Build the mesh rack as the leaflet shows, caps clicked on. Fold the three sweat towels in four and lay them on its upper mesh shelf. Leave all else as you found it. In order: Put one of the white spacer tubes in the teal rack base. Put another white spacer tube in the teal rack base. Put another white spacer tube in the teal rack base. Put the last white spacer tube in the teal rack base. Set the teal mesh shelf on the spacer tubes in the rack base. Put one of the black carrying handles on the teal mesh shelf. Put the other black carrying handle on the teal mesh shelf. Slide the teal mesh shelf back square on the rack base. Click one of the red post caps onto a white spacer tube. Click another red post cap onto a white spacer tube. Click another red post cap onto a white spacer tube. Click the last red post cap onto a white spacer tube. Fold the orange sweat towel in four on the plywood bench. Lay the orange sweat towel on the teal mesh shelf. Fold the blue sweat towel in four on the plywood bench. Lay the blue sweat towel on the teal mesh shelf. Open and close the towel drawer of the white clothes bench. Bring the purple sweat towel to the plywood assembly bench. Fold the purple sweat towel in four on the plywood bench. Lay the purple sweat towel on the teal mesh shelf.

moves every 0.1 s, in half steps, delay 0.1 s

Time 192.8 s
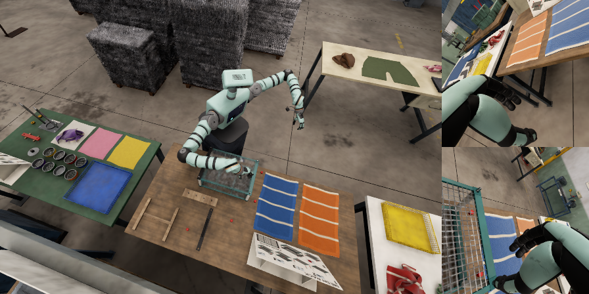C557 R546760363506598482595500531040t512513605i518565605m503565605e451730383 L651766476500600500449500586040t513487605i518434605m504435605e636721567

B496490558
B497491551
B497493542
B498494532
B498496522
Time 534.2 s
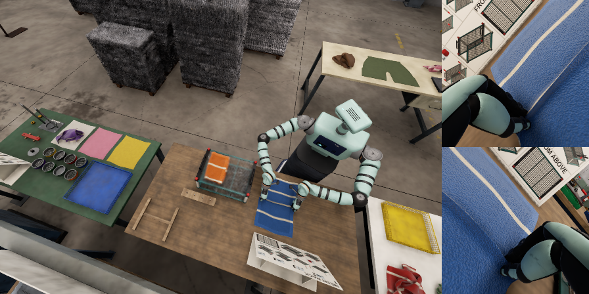C557 R584825349500600500470500405001t512529605i517542606m503543606e586772445 L635825333500600501530499595001t513472605i518460605m504458605e710759330

R502466501 L504468502
R504454502 L504454502
R503446503 L504448502
R504444502 L503446503
R502446501 L502446501
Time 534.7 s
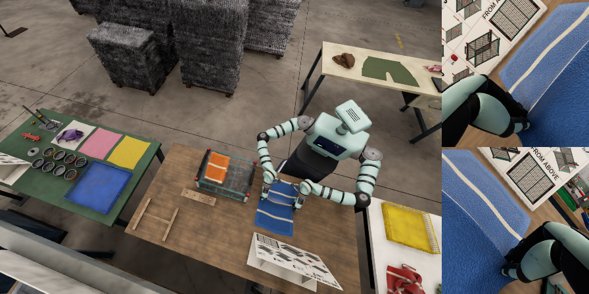C557 R584816349500600500470500405001t512529605i518542606m503543606e584768445 L635817332500600500530500595000t513472605i518460605m504458605e711753329

R500446500500498500500 L502446501500498500500
R502446501 L504446502
R504444500 L504446502
R503444499 L504446502
R502446501 L504446502
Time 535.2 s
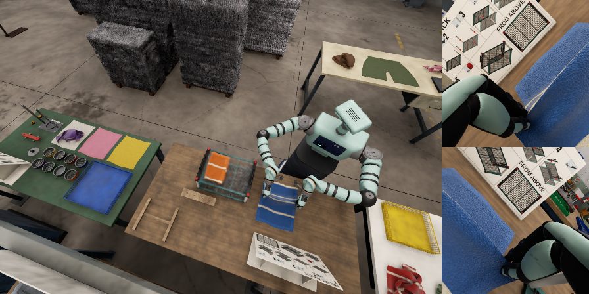C557 R584802349500600500471500404001t512529605i518542606m503543606e583760445 L635802333500600500529500596000t513472605i518460605m504458605e712744328

R502446501 L502446501
R503446499 L503446499
R504446495502502501500 L504448491500502500500
R506448492502506501500 L503450482500506500500
R509454484500510500500 L503452467500510500500
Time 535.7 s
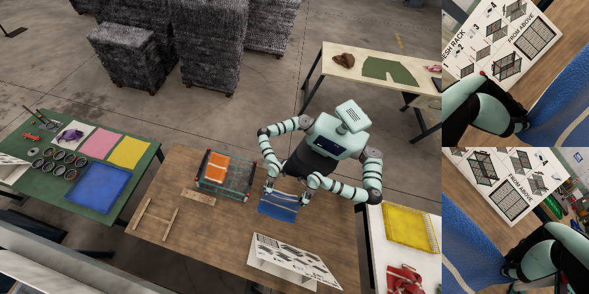C557 R584787348500600500470500405001t512529605i518542606m503543606e582753444 L635788332500600500530500595000t513472605i518460605m504458605e713736328

R511462479500512500500 L504460456500512500500
R516470474500514500500 L503470447500516500500
R517476470499518502500 L504478441500518500500
R518478469499518502500 L505480439500518500500
R515480470499518502500 L502480440499518502500
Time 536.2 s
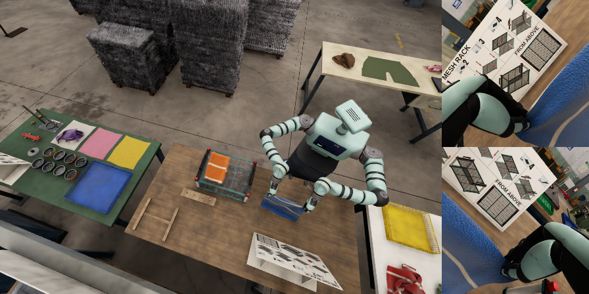C557 R586778342500600500458500409001t512529605i518542606m503543606e585747436 L635778319500600501542499591000t513472605i518460605m504458605e719735325

R517482470499518502500 L501480442497518501500
R517482470500518500500 L500482444498516499500
R516482474500514500500 L502484451500514500500
R513486480499512502500 L501488461499512502500
R510490487497508501500 L500490474499508502500
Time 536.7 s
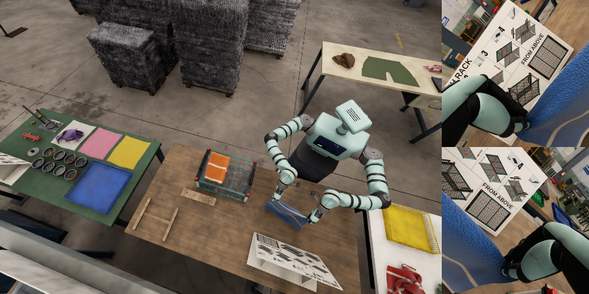C557 R590774333500600501444501417001t512529605i518542606m503543606e591743425 L635774303501600501556499583000t513472605i518460605m504458605e723738323

R507492494498504499500 L500492485500506500500
R503496499500502500500 L500494496
hold
L503496503497500501500
hold
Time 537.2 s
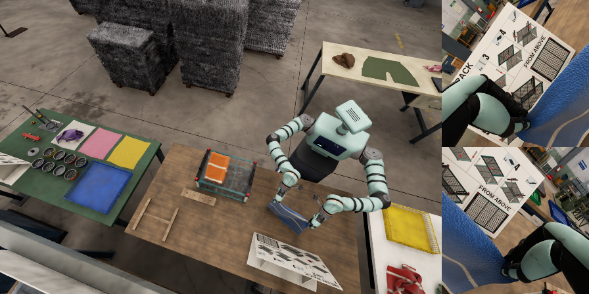C557 R592773330500600500440500420001t512529605i518542606m503543606e593742422 L635773298500600501560499580000t513472605i518460605m504458605e723738323

R503496503
hold
hold
R500496504
L500496504
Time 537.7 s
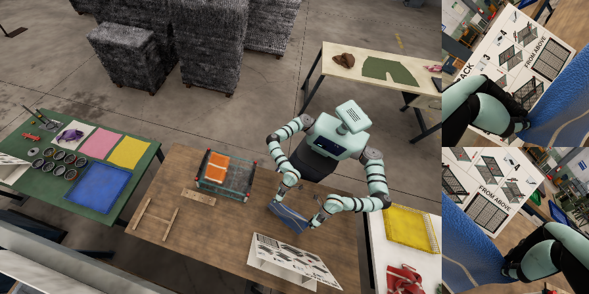C557 R592773330500600500440500420001t512529605i518542606m503543606e592742422 L635773298500600500560500580000t513472605i518460605m504458605e724738323

hold
hold
hold
hold
hold
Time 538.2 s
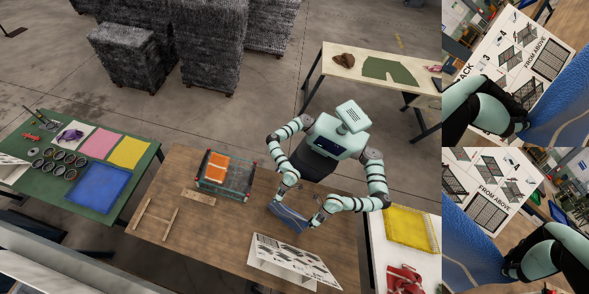C557 R592773331500600500440500420001t512529605i518542606m503543606e592742422 L635773298500600500560500580000t513472605i518460605m504458605e724738323

R501496503
hold
hold
hold
hold
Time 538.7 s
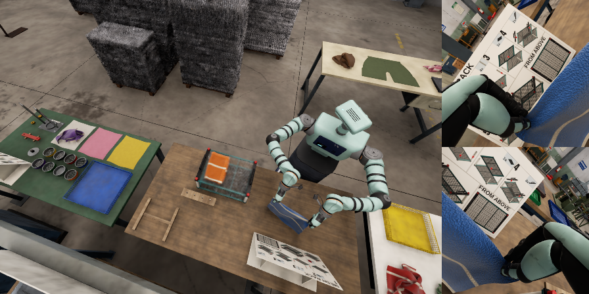C557 R591773331500600500440500420001t512529605i518542606m503543606e592742422 L635773298500600500560500580000t513472605i518460605m504458605e724738323

hold
hold
hold
hold
hold
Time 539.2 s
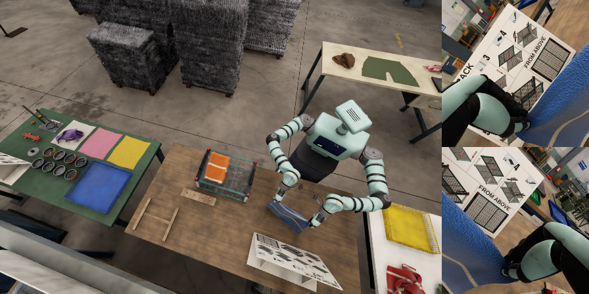C557 R591773331500600500440500420001t512529605i518542606m503543606e592742422 L635773298500600500560500580000t513472605i518460605m504458605e724738323

hold
hold
hold
R503498503 L503498503
R505502509 L506502507
R509506515 L512506514
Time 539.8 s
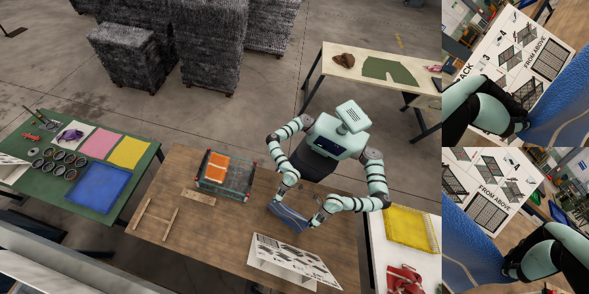C557 R592773331500600500440500420001t512529605i518542606m503543606e592742422 L635773299500600500560500580000t513472605i518460605m504458605e724738323

R517512522 L517512522
R522518529 L522518529
R524520534 L527522533
R526520535 L526522535
R526520535 L526520535
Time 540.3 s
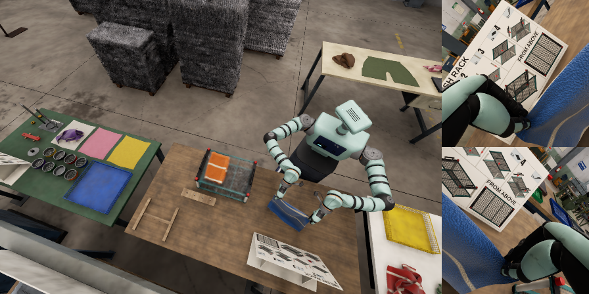C557 R597778338499600500440499420001t512529605i518542606m503543606e589744427 L640779305500600499560501580000t513472605i518460605m504458605e729740321

R525522537 L526520535
R526522535 L527522533
R524522534 L527524533
R525524533 L525524533
R525526533 L525524533
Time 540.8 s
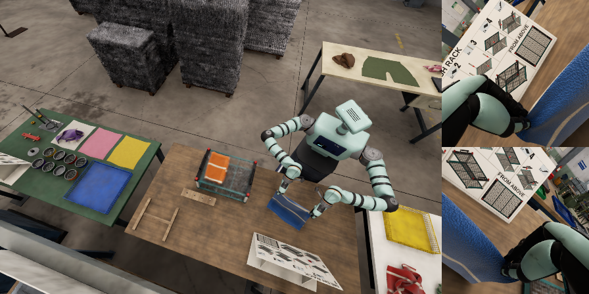C557 R604785347499600500440499420001t512529605i518542606m503543606e586747433 L647786315500600499560501580000t513472605i518460605m504458605e735742320

R524526534 L525526533
R525526533 L523528532
R523526532 L523528532
R523526532 L525528533
R523528532 L523526532
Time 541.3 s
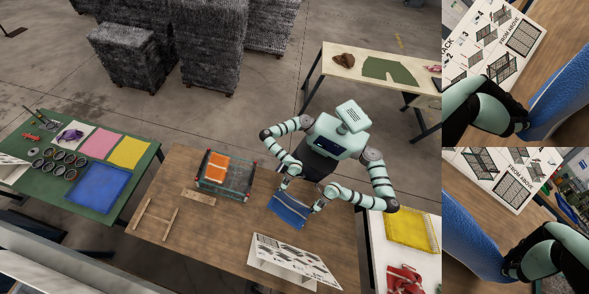C557 R610794356499600500440499420001t512529605i518542606m503543606e584750438 L654794323500600499560501580000t513472605i518460605m504458605e739745319

R523530532 L524528530
R523528532 L524530530
R523528532 L523530532
R522528529 L523530532
R522530529 L522528529
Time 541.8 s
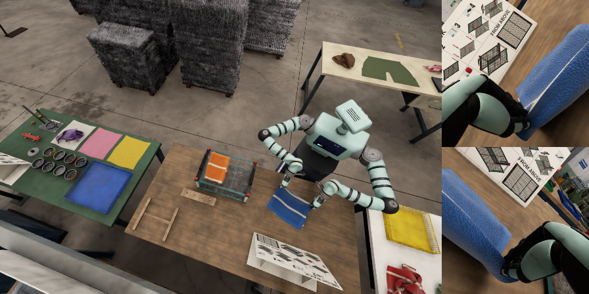C557 R617802364499600500440500420001t512529605i518542606m503543606e583754441 L660803332500600499560501580000t513472605i518460605m504458605e742750319

R521530531 L522530529
R523530532e499514506 L522530529
R523528532 L523528532
R522528529 L523528532
R522530529 L524530530
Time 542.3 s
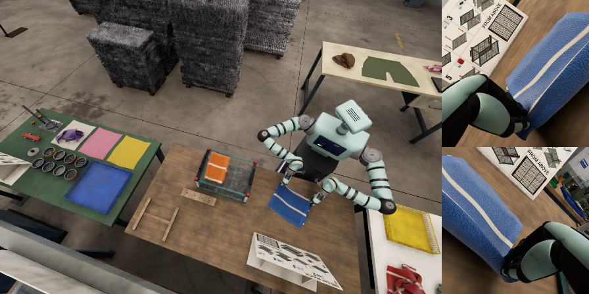C557 R623811372499600500440500420001t512529605i518542606m503543606e583759443 L666812340500600500560501580000t513472605i518460605m504458605e743755319

R523530532 L522530529
R523528532 L524530530e501520503
R522528529 L522528529
R519524526 L519524526
R517518522 L517520522
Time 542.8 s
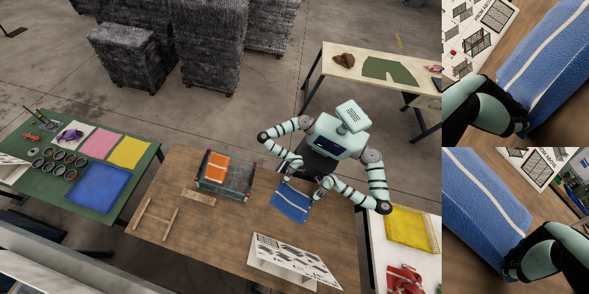C557 R629820380499600500440500420001t512529605i518542606m503543606e584766445 L672821347500600500560500580000t513472605i518460605m504458605e744762320

R513512516 L513512516
R507508509 L507506509
hold
hold
L502498501
hold
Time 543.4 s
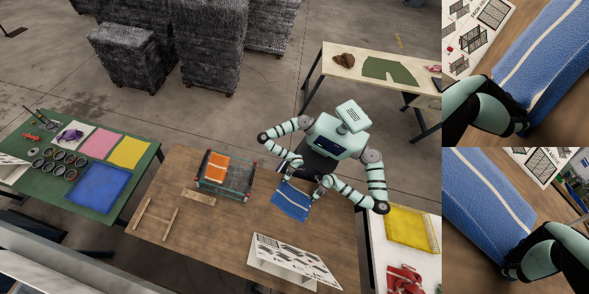C557 R631823383500600500440500420001t512529605i518542606m503543606e585769446 L674824350500600500560500580000t513472605i518460605m504458605e744765321

R501496503
R501488503 L501490503
R501478503 L501478503
R502466501 L504464502
R502456501500502500500 L502454501
R502450501 L501450503
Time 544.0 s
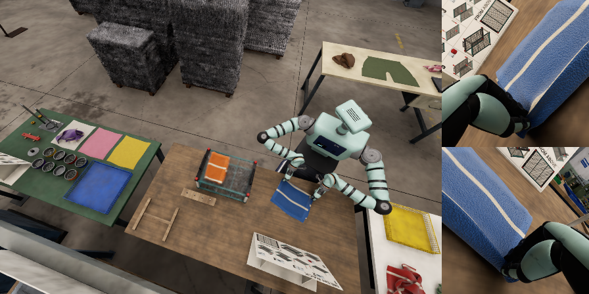C557 R631818383500600500440500420001t512529605i518542606m503543606e584767445 L674818350500600500560500580000t513472605i518460605m504458605e744763321

R501446503 L501446503
R501446503503500499500 L501446503501500498500
R502446501 L501446503503502497500
R502444501503500497500 L503446503503502497500
R503446503506500496500 L503446503504500495500
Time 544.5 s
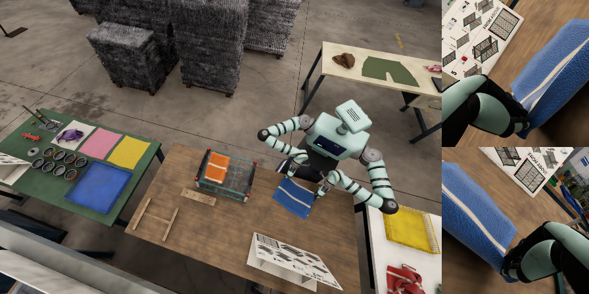C557 R631804383501600501440501420001t512529605i518542606m503543606e583756443 L674804350501600501561498580000t513472605i518460605m504458605e743752319

R503446503509500495500 L502446501507500494500
R501446503509500493500 L501446503509500493500
R503448503509500493500 L503446503509500493500
R503446503509500493500 L503446503509500493500
R503446503509500493500 L503446503509500493500
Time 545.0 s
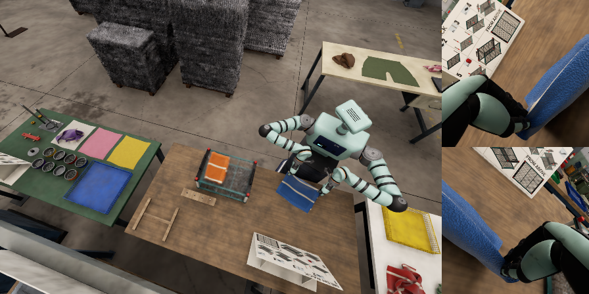C557 R631790384506599510440511421001t512529605i518542605m503543606e582743443 L675790351507599509560489579000t513472605i518460605m504458605e744739319

R503446503509500493500 L503446503509500493500
R503446503509500493500 L503446503509500493500
R504446502509500493500 L503448503508500492500
R503454503508500492500 L503454503507500494500
R501464503507500494500 L503462503507500494500
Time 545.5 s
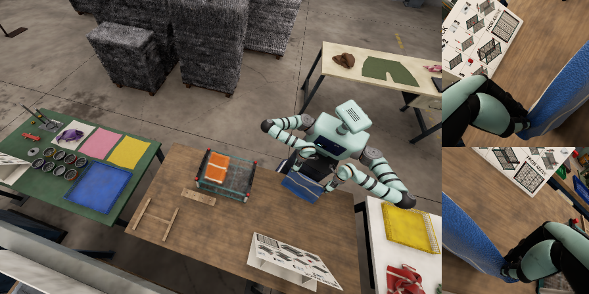C557 R632775384513597518441522422001t512529605i518542605m503543606e583731444 L675776352513598517559479578000t513472605i518460605m504458605e746728321

R502474501 L501474503
R501482503503500499500 L501482503503500499500
hold
hold
hold
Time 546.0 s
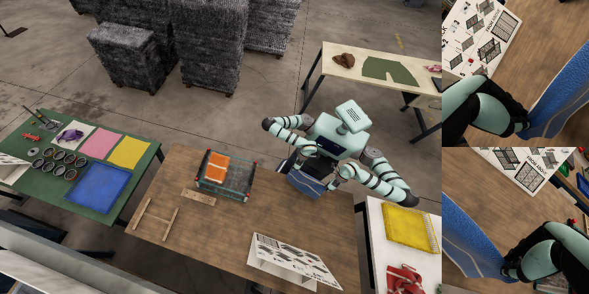C557 R632771385515597521442526423001t512529605i518542605m503543605e584727444 L676771352515597520559475577000t513472605i518460605m504458605e746724322

hold
hold
R502496501
hold
hold
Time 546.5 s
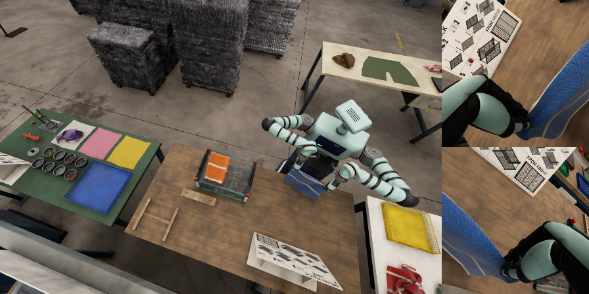C557 R632771384515597521442526423001t512529605i518542605m503543605e584727444 L676771352515597520559475577000t513472605i518460605m504458605e746724322

hold
hold
hold
hold
hold
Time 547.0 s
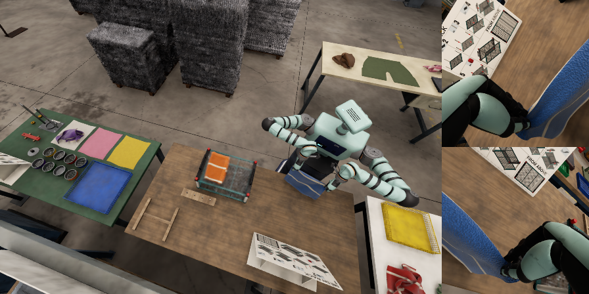C557 R632771384515597521442526423001t512529605i518542605m503543605e584727444 L676771352515597520559475577000t513472605i518460605m504458605e746724322

hold
hold
hold
hold
hold
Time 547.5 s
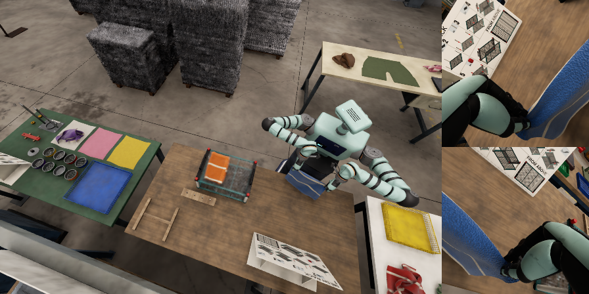C557 R632771384515597521442526423001t512529605i518542605m503543605e584727444 L676771352515597520559475577000t513472605i518460605m504458605e746724322

hold
hold
hold
hold
hold
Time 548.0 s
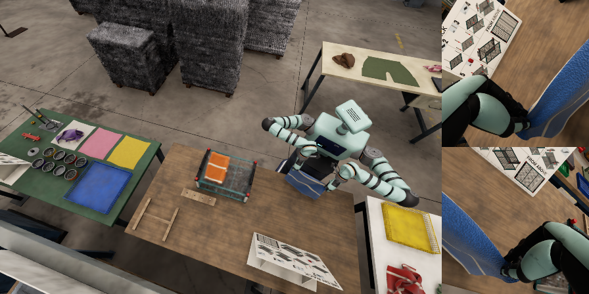C557 R632771384515597521442526423001t512529605i518542605m503543605e584727444 L676771352515597520559475577000t513472605i518460605m504458605e746724322

hold
hold
hold
hold
hold
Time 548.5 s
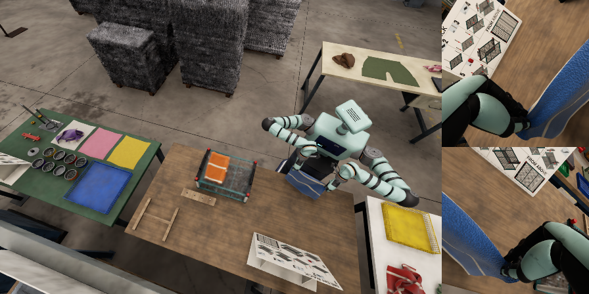C557 R632771384515597521442526423001t512529605i518542605m503543605e584727444 L676771352515597520559475577000t513472605i518460605m504458605e746724322

hold
hold
hold
hold
hold
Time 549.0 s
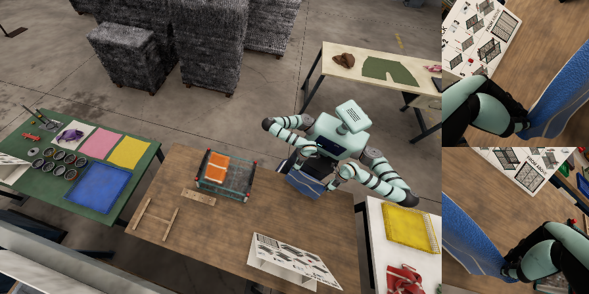C557 R632771384515597521442526423001t512529605i518542605m503543605e584727444 L676771352515597520559475577000t513472605i518460605m504458605e746724322

hold
hold
hold
R497502497503500499500 L498502495503500497500
R493508491504500495500 L492506488504500495500
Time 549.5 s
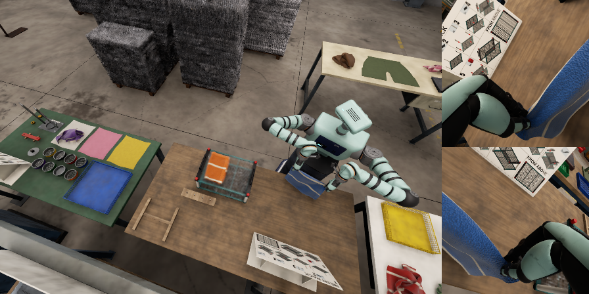C557 R632771384515596521442526423001t512529605i518542605m503543605e584727444 L675771352516597520559474577000t513472605i518460605m504458605e746724322

R486514481507500494500 L485512480507500494500
R479516473509500493500 L481518474509500493500
R476518470509500493500 L479520469509500493500
R477518468509500495500e502530479 L477518468509500495500
R475516467507502494500e502532479 L475516467507500494500
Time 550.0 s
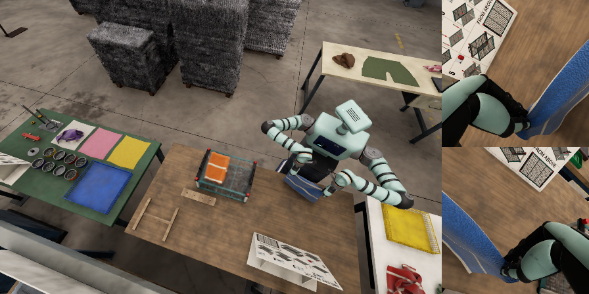C557 R627776377521593529444536426001t512529605i518542605m503543605e584732441 L670776345522593528556464574000t513472605i518460605m504458605e744729321

R477514468504500495500e504526480 L476514466504500495500
R476518470503500497500e503528482 L477516468503500497500
R476520470503500497500 L479518469503500499500
R478522471 L478522471503500499500
R478522471 L478522471
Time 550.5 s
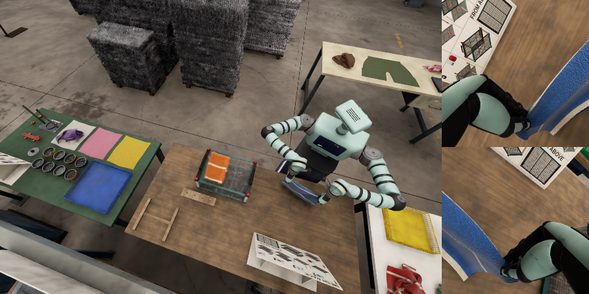C557 R620781368525590534446543428001t512529605i518542605m503543605e585739436 L663782336525591533555458572000t513472605i518460605m504458605e739735320

R479524473500500500500 L479524473
R481526474 L481526474
R481528474 L481528474e482536501
R479526473 L481526472
R481528474 L481526472
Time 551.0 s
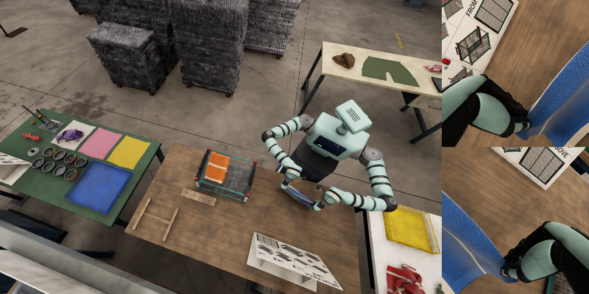C557 R614789360526590535446543428001t512529605i518542605m503543605e587746432 L657790328526591534555458572000t513472605i518460605m504458605e734742320

R482528475 L482528475
R482528477497500503500 L483530478497500501500
R483530478 L483532478
R483532479497500503500 L483532478497500503500
R485534480497500503500 L483532478
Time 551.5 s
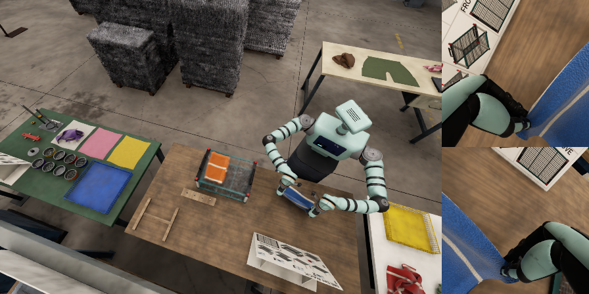C557 R608799353525591533445542427001t512529605i518542605m503543605e589753428 L651799320525591533555459573000t513472605i518460605m504458605e729749321

R485532480497500503500 L485532478497500503500
R485532480497500503500 L485532480497500503500
R485532480497500503500 L485534480497500503500
R485534480497500503500 L487532479497500503500
R485534480497500503500 L486532481497500503500
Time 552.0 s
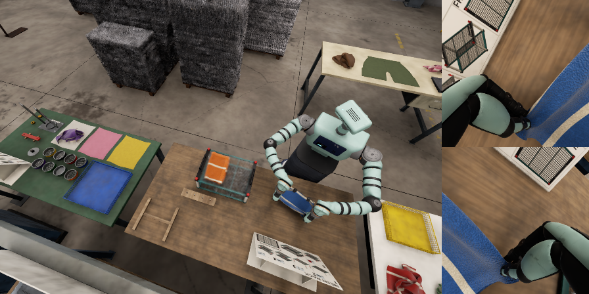C557 R603809346523592531444539426001t512529605i518542605m503543605e592759424 L647809314524592531556461573000t513472605i518460605m504458605e725756323

R485534480497500503500 L485534480497500503500
R486534481497500503500 L485534480497500503500
R486532483497500503500 L486532481497500503500
R487528486497500503500 L490526483497500503500
R490522487 L490520487497500503500
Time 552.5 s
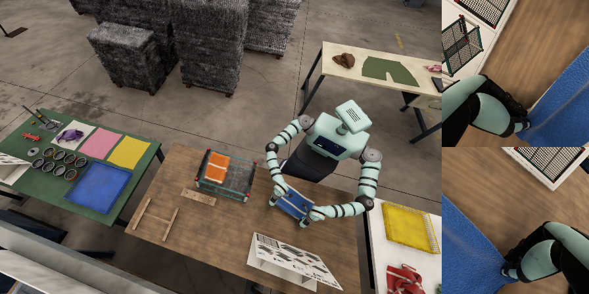C557 R599819340521593529444536426001t512529605i518542605m503543605e597765420 L642819308522593529556464574000t513472605i518460605m504458605e720762326

R494512493497500501500 L494514493
R497506497 L497508497497500501500
hold
hold
hold
Rt503522492i499489495m501495497 Lt502479492i498511495m500505497
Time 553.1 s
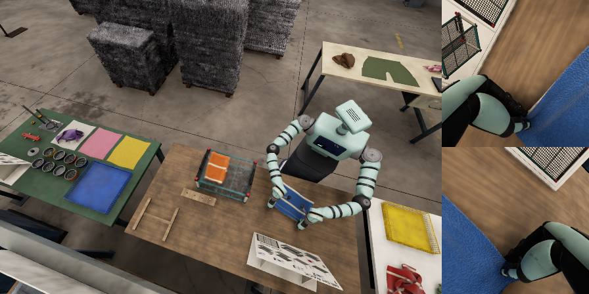C557 R597823338521594528444535425001t512529605i518542605m503543606e599767419 L640823306521594527557466575000t513472605i518460605m504458605e718765327

Rt501507497i500502500m500506500 Lt501493497i500495501m499493500
Rt501490499i500517501m500518500 Lt500509499i500482502m500485500
Rt500484499i500522500m500521500 Lt499515499i498476500m500482500
Rt500481499i499522498m500517499 Lt499518500i499480499m500486500
Rt500489500i499512499m500508500 Lt499511500i498487499m500489500
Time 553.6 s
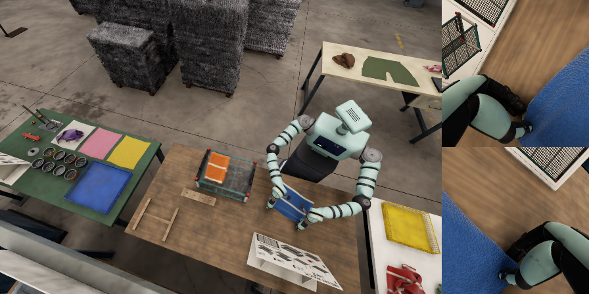C557 R597823338521594528444535425028t513520605i518559606m503561606e599767419 L640823306521594527557466575025t513480604i519442606m503443605e718765327

Rt500496500i500504500 Lt500504500i499495500
hold
Ri500499500
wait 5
R501484503497500503500 L501484503497500503500
R503468503493500506500 L503470503494500504500
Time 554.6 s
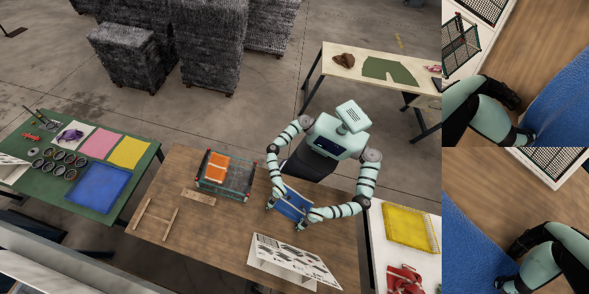C557 R597823338521594528444535425041t513513604i517566605m503566606e599767419 L640823306521594527557466575040t513487604i518434606m503434605e718765327

R511452505491494507500 L502454505492504508500
R517446507489488506500 L499446508492510509500
R524462510490482502500 L495460511492518508500
R529482513493478501500 L491480511495522507500
R531492513494476499500 L488492512499524506500
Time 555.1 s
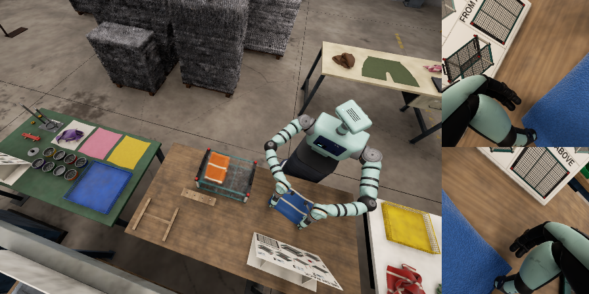C557 R600813339514597521449525418041t513513604i517566605m503566606e594764424 L640813307516597519565475572040t513487604i518434606m503434605e722761325

R534496512496474498500 L490496513500524504500
R533496514496474498500 L492496514500526504500
R533496514494474498500 L492496514499526506500
R534496512496474498500 L490496513498524506500
R532496512496474500500 L490496513498524504500
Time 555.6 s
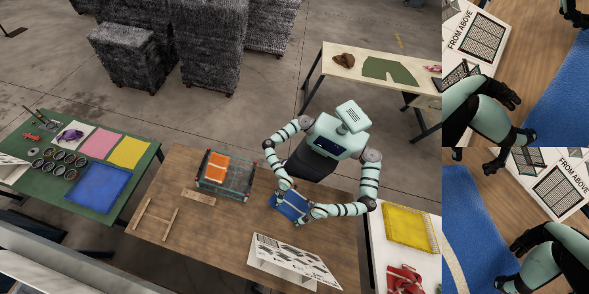C557 R609812343510598519471521407041t513513604i517566605m503566606e592766428 L636812310515598514581480555040t513487604i518434606m503434605e723763325

R532496512494474499500 L491496511500524504500
R533498514496474498500 L491496511499526506500
R533496514496474498500 L492496514499526506500
R533496514494474498500 L492498514500524504500
R534496512494474498500 L491498511498524504500
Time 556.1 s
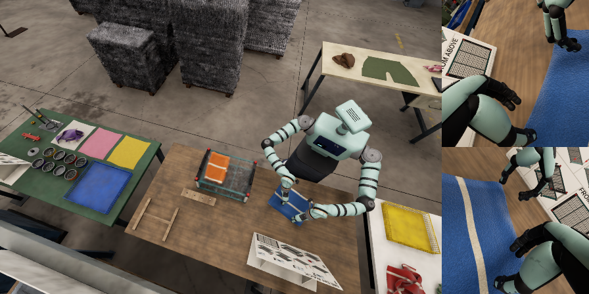C557 R617812346505599516495517402041t513513604i517566605m503566606e591768431 L633812313513599510593484533040t513487604i518434606m503434605e723765325

R532496512496474498500 L490496513498524506500
R532496512496474498500 L490496513499524506500
R533496514496474500500 L491496511500526504500
R533498514496474500500 L493494512498526504500
R533498514494474498500 L492496514498524506500
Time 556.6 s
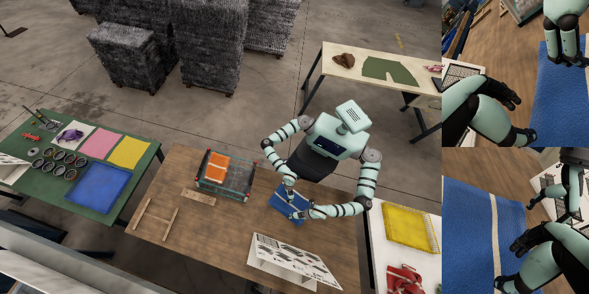C557 R626811349502599513520512403041t513513604i517566605m503566606e591771433 L630812315511599506599488510040t513487604i518434606m503434605e721767327

R534496512494474498500 L490496513499524506500
R532496512496474500500 L491496511500524504500
R531496513496474498500 L493496512498524504500
R533496514496474498500 L492496514498526506500
R534496512496474500500 L490496513499526506500
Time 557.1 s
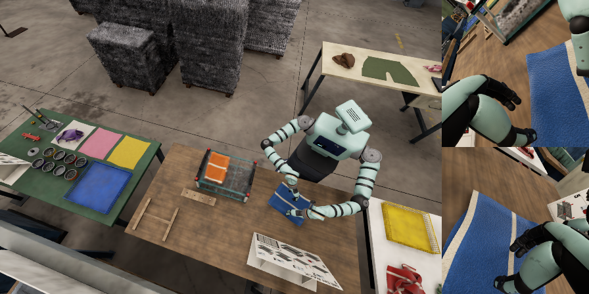C557 R635811352500600508544507411041t513513604i517566605m503566606e591773434 L627812318508600503599493487040t513487604i518434606m503434605e718768329

R532496512494474499500 L490496513500524504500
R531496513494474498500e510518498 L493496512498524504500
R533498514496474498500 L493496512498524506500
R533500514496474498500 L491498511499524506500
R530502511496474500500 L493502512500524504500
